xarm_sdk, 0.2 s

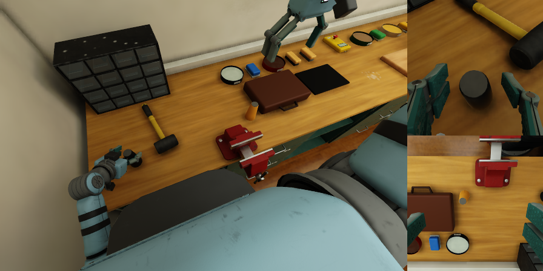R 378 -386 430, 0 0 -100, 0 100 0, 120. L 439 155 91, 65 -29 -70, -50 -86 -11, 71. Camera 82 -25 691, 47 -19 -87, -37 -93 0
right.set_servo_cartesian([377.6, -385.8, 429.6, 180.0, 0.0, -180.0])
right.set_gripper_position(850)
left.set_servo_cartesian([439.1, 155.5, 91.2, -171.4, -44.8, -36.4])
left.set_gripper_position(505)

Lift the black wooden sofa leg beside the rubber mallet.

right.set_servo_cartesian([377.9, -385.9, 429.5, 180.0, 0.0, -180.0])
left.set_servo_cartesian([439.3, 155.4, 91.0, -171.4, -44.8, -36.4])
left.set_gripper_position(222)
